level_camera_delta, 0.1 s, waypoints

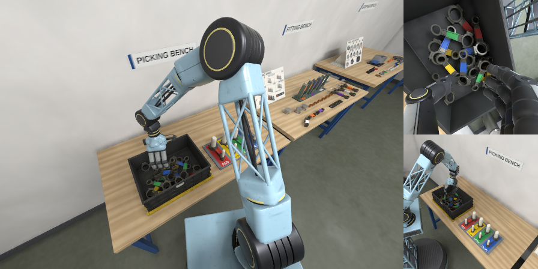R -215 705 456, 9 97 -22, 9 -23 -97, 64, tips 0 -45 176, 30 43 178, 0 43 178, -30 43 179. Base. Camera 1669, 0 73 68, 100 0 0

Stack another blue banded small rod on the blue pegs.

R500504501500500500499t500502500i500498500m500498500r500498500 B500500500
